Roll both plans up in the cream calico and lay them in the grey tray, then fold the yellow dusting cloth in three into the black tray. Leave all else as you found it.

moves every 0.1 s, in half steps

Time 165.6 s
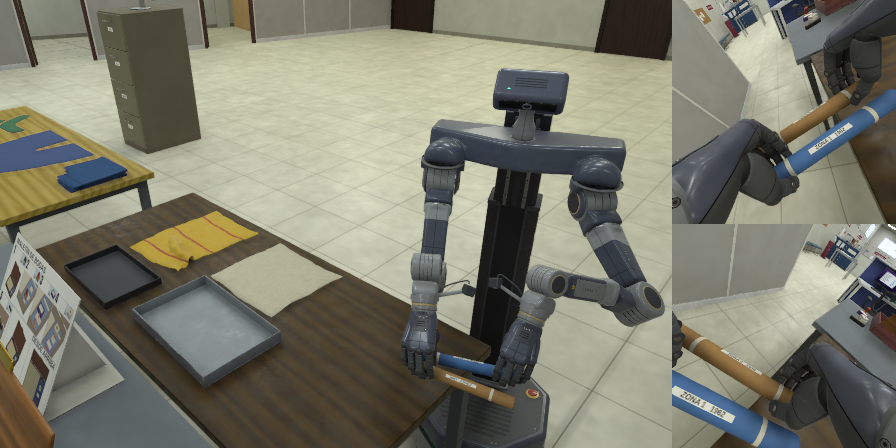C529 R550721475515599493463499407021t516525625i521561626m504561625r488560622l473557609e564716565 L589721472485598508547500588022t516475625i521438626m503439625r487441622l472443609e681701509

R513498501501498499500t500522494m501496498r500497499
R501498501 L499498501t498478493m501503499
hold
L500498503
hold
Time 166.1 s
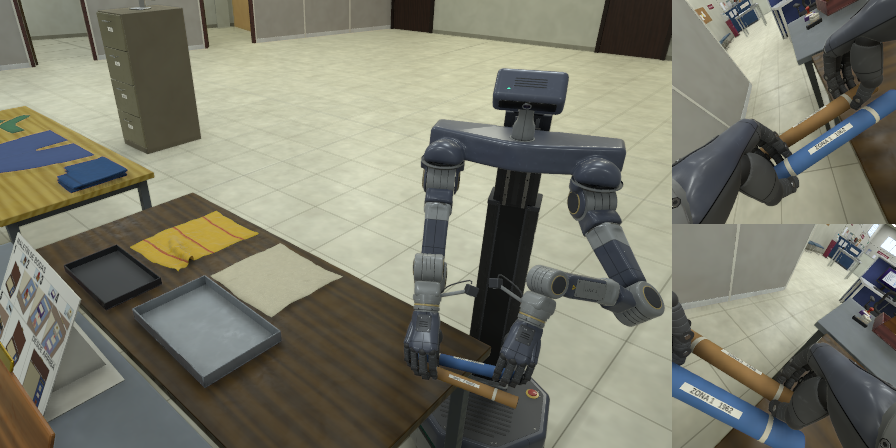C529 R551721475516599494463500407021t516525625i521561626m505561625r488560622l473557609e564716565 L589721471484598508547500588022t516475624i521438626m504439625r487441622l472443609e681701508

hold
Ri500486495m500496499 L499500504
R497500503
hold
hold
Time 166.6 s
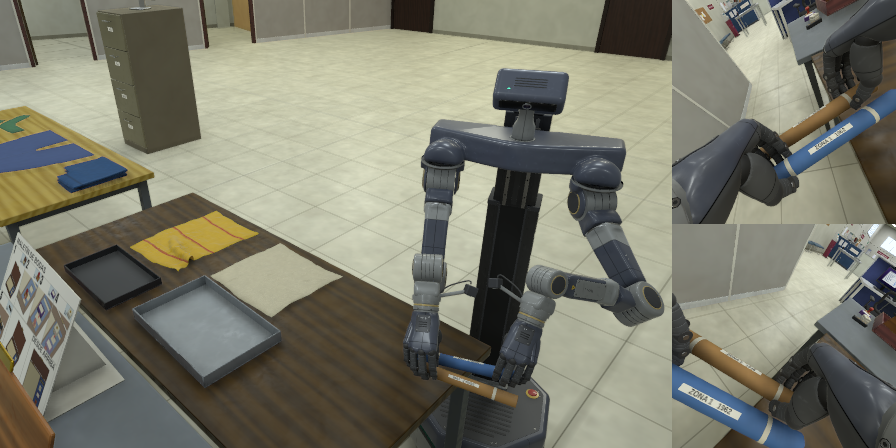C529 R551721475516598494463500407021t516525625i522561626m504561626r488560622l473557609e564716565 L589721472485598508547500588022t516475624i521438626m504439625r487441622l472443609e681701508

hold
B499498499
B497494497
B493487495
B490479492
